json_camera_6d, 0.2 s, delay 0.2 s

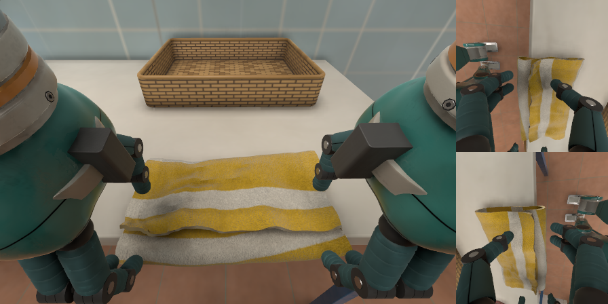R 107 65 196, 1 56 83, 1 83 -56, 60, tips 0 -39 146, 12 38 147, -12 38 147. L -98 69 196, -2 57 82, 1 -82 57, 61, tips 0 40 146, 12 -38 147, -12 -38 147. Base. Head 0 42. Camera 247, 0 -74 -67
{"right": {"position": [0.107, 0.065, 0.196], "rotation": [1.000, -0.009, -0.001, 0.007, 0.832, -0.555], "gripper": 0.060, "thumb": [0.000, -0.039, 0.146], "index": [0.012, 0.038, 0.147], "middle": [-0.012, 0.038, 0.147]}, "left": {"position": [-0.098, 0.069, 0.196], "rotation": [-1.000, -0.013, -0.009, 0.006, -0.824, 0.566], "gripper": 0.061, "thumb": [0.000, 0.040, 0.146], "index": [0.012, -0.038, 0.147], "middle": [-0.012, -0.038, 0.147]}, "base": [0.000, 0.000, 0.000], "head": [0.000, 0.735]}

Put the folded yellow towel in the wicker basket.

{"right": {"position": [0.106, 0.089, 0.219], "rotation": [1.000, -0.009, -0.001, 0.007, 0.865, -0.502], "gripper": 0.066, "thumb": [0.000, -0.042, 0.146], "index": [0.012, 0.041, 0.147], "middle": [-0.012, 0.041, 0.147]}, "left": {"position": [-0.098, 0.091, 0.218], "rotation": [-1.000, -0.015, -0.012, 0.007, -0.857, 0.514], "gripper": 0.065, "thumb": [0.000, 0.042, 0.146], "index": [0.012, -0.041, 0.147], "middle": [-0.012, -0.041, 0.147]}, "base": [0.000, 0.000, 0.000], "head": [0.000, 0.734]}
